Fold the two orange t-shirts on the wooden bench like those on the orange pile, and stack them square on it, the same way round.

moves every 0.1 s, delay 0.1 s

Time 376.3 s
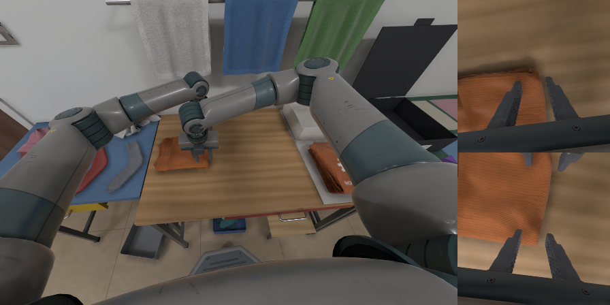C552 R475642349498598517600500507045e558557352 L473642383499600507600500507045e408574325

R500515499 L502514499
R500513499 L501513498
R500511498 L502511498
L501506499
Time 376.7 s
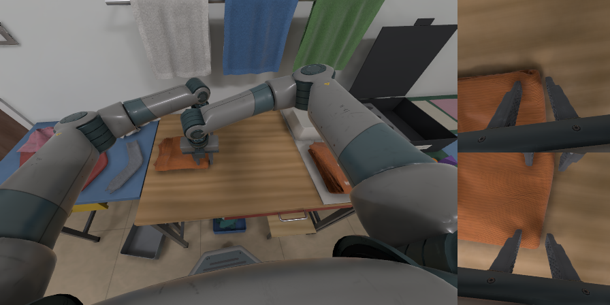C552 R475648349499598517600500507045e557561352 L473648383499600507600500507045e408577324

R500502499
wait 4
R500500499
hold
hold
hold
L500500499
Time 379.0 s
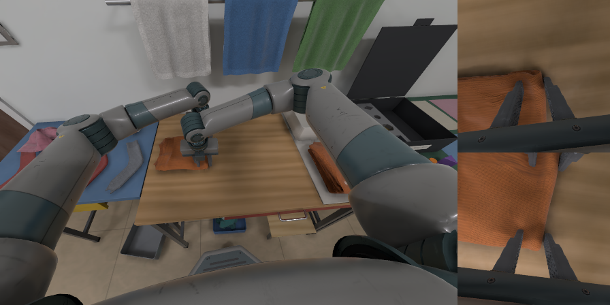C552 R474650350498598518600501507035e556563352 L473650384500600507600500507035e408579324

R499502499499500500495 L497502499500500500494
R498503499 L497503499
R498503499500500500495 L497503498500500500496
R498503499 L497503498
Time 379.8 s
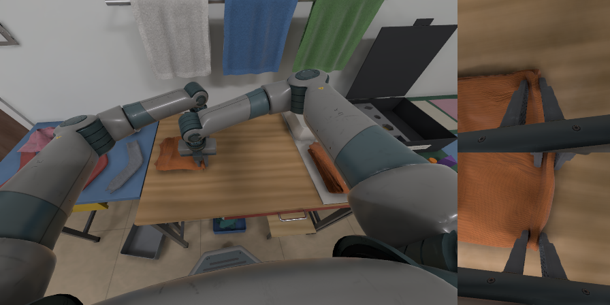C552 R472650349498598517600501507017e555563352 L471650384500600507600500507017e407579324

R498503499500500500495 L497503499500500500495
R497503499 L496504499
R496503499500500500493 L495504498500500500493
R497503499500500499493 L495503498500500500493
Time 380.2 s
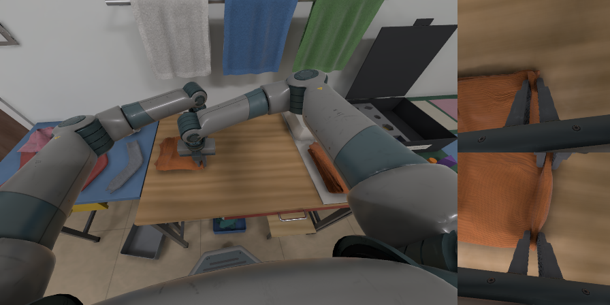C552 R471650349498598517600501506008e554563352 L470650384500600508600500507008e406579323

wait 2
L499504499
R500502499
L499503499
R500503499
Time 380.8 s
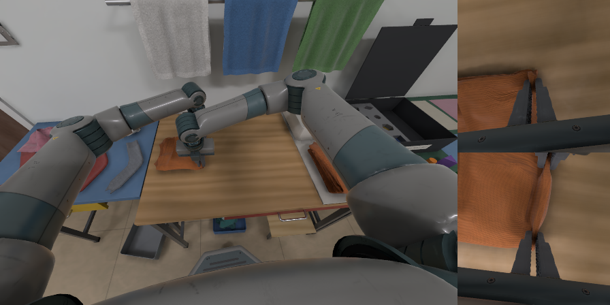C552 R471650349499598518600500506008e553563352 L470650383500600508600499507008e405579323

hold
L499504499
hold
hold
L498503499
hold
hold
L499504499
R500502499
L499503499
R500503499
hold
L499504499
hold
L499503499
hold
L499504499
hold
hold
L499503499
hold
hold
L499504499
hold
hold
hold
hold
hold
hold
L499503499
hold
hold
L499504499
R500502499
hold
R500503499
hold
hold
L499503499
hold
L499504499
hold
hold
L499503499
hold
L499504499
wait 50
R499499499 L497500499
R498495499 L495497498
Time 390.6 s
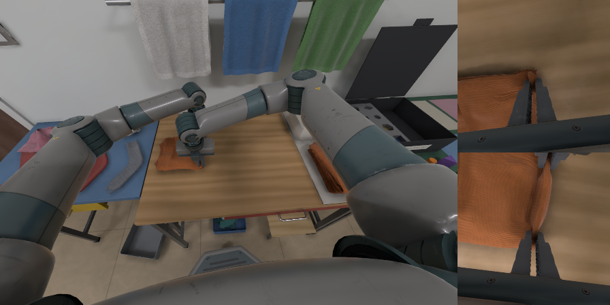C552 R471649349499598518600500506008e553563352 L469649383500600508600500507008e405579323

R497492498 L493493498
R497489498499499499500 L493490498
R497486497 L494487498
R497485498 L495485497499500500500
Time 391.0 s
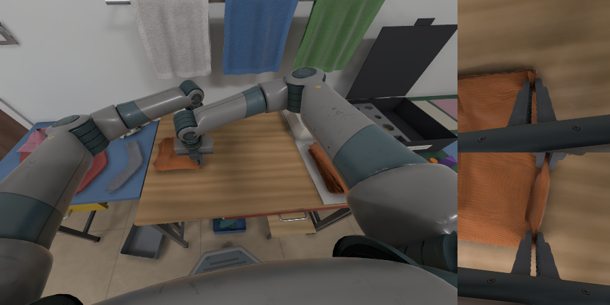C552 R470646349499599517600499507008e552561352 L468647383500600507600500507008e403577322

R496484498500500499500 L495484497499500499500
R496484498 L495483498
R495483497 L495483498500500499500
R495483497500500499500 L496482497
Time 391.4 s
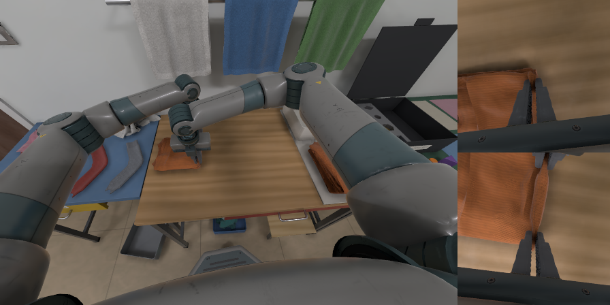C552 R468641348500599517600498507008e550558352 L466641382501600507600499507008e401575322

R495481497 L496482497500500499500
R496480497500500499500 L496481497
R496480497500500498500 L495480497500500499500
R496480497e491485500 L496479496500500499500
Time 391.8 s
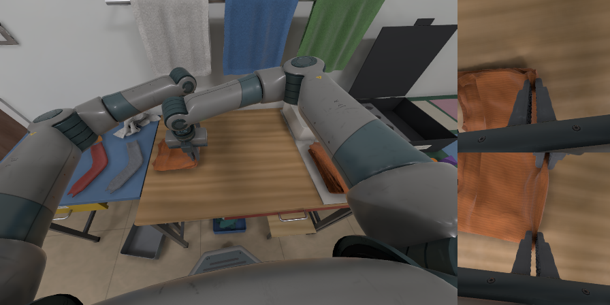C552 R467635347502599517600497507008e548554352 L464635382502600507600498507008e398572321

R496479496 L496479496500500498500
R497478496501500499500 L497479496
R498478496500500498500 L497478497500500498500
R498477496 L498477496
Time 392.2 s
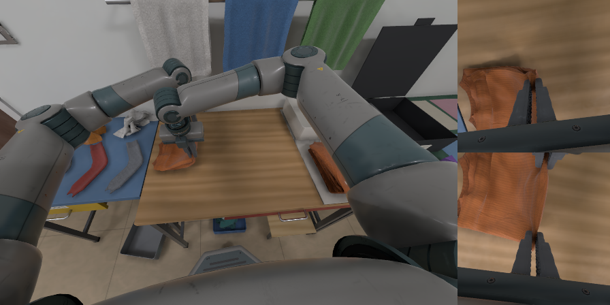C552 R466627347503598517600495507008e546548351 L463628381504600507600495507008e396568321

R498477496500500498500 L498476496500499499500
R499476495500499498500 L498476495500499499500
R499475494 L497475495500498498500
R499475493500498498500 L497475493500498498500
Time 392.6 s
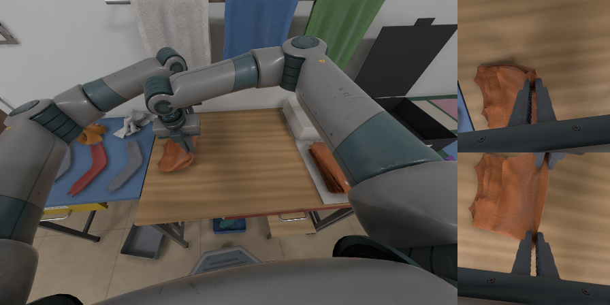C552 R465619345505598517599493508008e544543351 L462620379506600507599494508008e394565320

R500475493501498498500 L497474493500498498500
R501475493501497498500 L498474492500497498500e492486497
R502474493500497498500 L497474492500497498500
R503474493500496498500 L497474492501496498500
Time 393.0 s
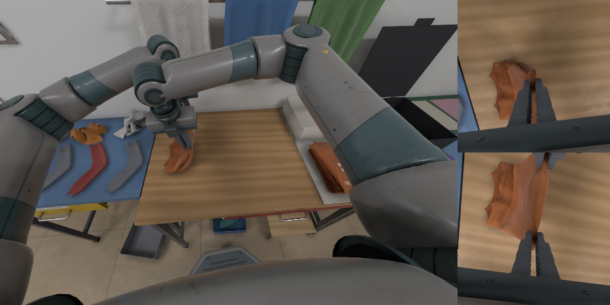C552 R465610343507598518599491512008e542538350 L460610377508599508599491512008e391561319

R503475493500496498500 L498475492500496498500
R503476493500495498500 L498475493500495498500
R504476494500495498500 L499476493500495498500
R506476494500494497500 L499477493500494498500
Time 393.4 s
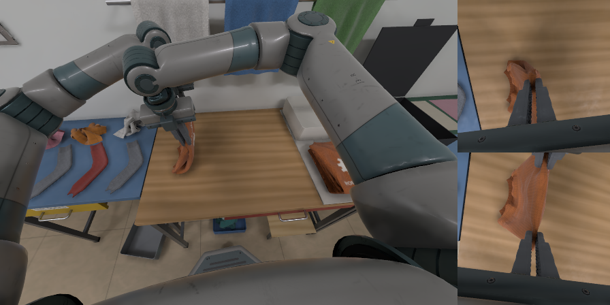C552 R466603341508598518598489517008e542533349 L460603375510599508598489517008e388557318

R508476495501492497500 L499476493501492497500
R511476496501490497500 L499476493501490497500
R514477497501487497500e511484498 L500476493501487497500
R516478498501486496500e513484498 L501478493501486497500
